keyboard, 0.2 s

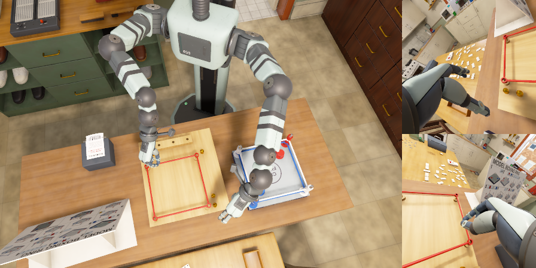R -180 972 303, 30 94 -18, -52 0 -85, 0, tips 13 35 103, 14 44 104, 6 37 55, -8 34 50. L 88 972 140, -15 99 9, 53 0 85, 81, tips 12 11 103, 20 -89 104, 5 -88 105, -8 -34 55. Base. Camera 1137, -1 92 40, 100 1 0

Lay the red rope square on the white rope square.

R> a3 f3 w1 z6 thumb 0 -10 1 index -1 9 1 middle 0 0 2 ring 0 0 3 L> a1 f1 w1 q1 x4 thumb 0 -8 1 index 0 5 1 middle 0 8 0
